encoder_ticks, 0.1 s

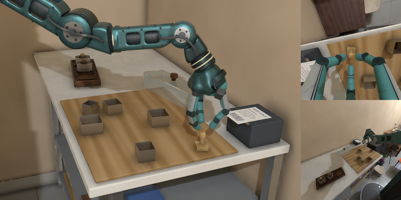R joints 74 53 44 -10 -58 -165, 241 -607 91, 0 -1 -100, -5 100 -1, 29, tips 0 -23 153, 20 12 152, -20 12 152. Torso joints 667. Camera -629 -808 541, 85 35 -40, 39 -92 2
2887,2650,2553,1935,1387,176,29,0,-23,153,20,12,152,-20,12,152,667

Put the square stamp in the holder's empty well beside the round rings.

2883,2662,2501,1922,1417,193,24,0,-17,152,16,10,152,-16,10,152,667
